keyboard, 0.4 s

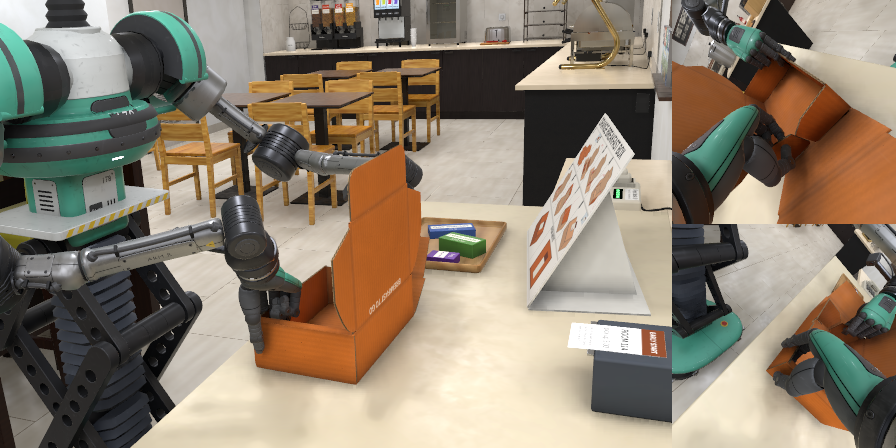R -131 453 952, -4 100 -6, 20 7 98, 28, tips 17 36 124, 25 100 126, 6 59 125, -10 43 56, -22 42 52. L 56 455 1122, 13 97 -19, 54 10 84, 0, tips 20 -36 106, 19 -50 107, 7 -45 62, -10 -43 56, -22 -42 50. Base. Camera 495, -2 28 96, 100 5 0

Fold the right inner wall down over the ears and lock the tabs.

R> d1 r5 w1 i5 l1 x1 thumb 0 -2 1 ring 0 -1 3 little 0 0 2
